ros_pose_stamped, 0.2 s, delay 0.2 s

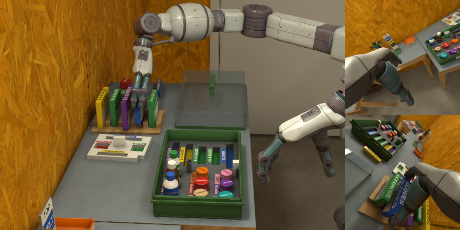R 894 -308 113, 17 -2 -99, 12 99 0, 119, tips 21 -26 145, 30 139 148, 6 139 150. L 544 500 273, 0 0 -100, -100 0 0, 119, tips 21 14 152, 30 -130 154, 6 -130 154. Base. Camera 848 1505 913, -3 -90 -44, -100 5 -2
right_pose: {position: {x: 0.8942, y: -0.3077, z: 0.1133}, orientation: {x: 0.062, y: 0.994, z: -0.006, w: 0.086}}
right_gripper: {position: 0.1190}
right_thumb: {thumb_x: 0.0215, thumb_y: -0.0258, thumb_z: 0.1445}
right_index: {index_x: 0.0304, index_y: 0.1392, index_z: 0.1482}
right_middle: {middle_x: 0.0062, middle_y: 0.1395, middle_z: 0.1498}
left_pose: {position: {x: 0.5437, y: 0.4997, z: 0.2728}, orientation: {x: 0.707, y: -0.707, z: 0.000, w: 0.000}}
left_gripper: {position: 0.1190}
left_thumb: {thumb_x: 0.0215, thumb_y: 0.0137, thumb_z: 0.1519}
left_index: {index_x: 0.0299, index_y: -0.1296, index_z: 0.1536}
left_middle: {middle_x: 0.0058, middle_y: -0.1301, middle_z: 0.1545}
base: {forward: 0.0000, left: 0.0000, turn_left: 0.000}

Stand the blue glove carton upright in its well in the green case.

right_pose: {position: {x: 0.8929, y: -0.3053, z: 0.1651}, orientation: {x: 0.062, y: 0.994, z: -0.006, w: 0.087}}
right_thumb: {thumb_x: 0.0200, thumb_y: -0.0250, thumb_z: 0.1446}
right_index: {index_x: 0.0294, index_y: 0.1351, index_z: 0.1498}
right_middle: {middle_x: 0.0073, middle_y: 0.1347, middle_z: 0.1507}
left_pose: {position: {x: 0.5435, y: 0.4998, z: 0.2729}, orientation: {x: 0.707, y: -0.707, z: 0.000, w: 0.000}}
base: {forward: -0.0001, left: -0.0001, turn_left: 0.000}
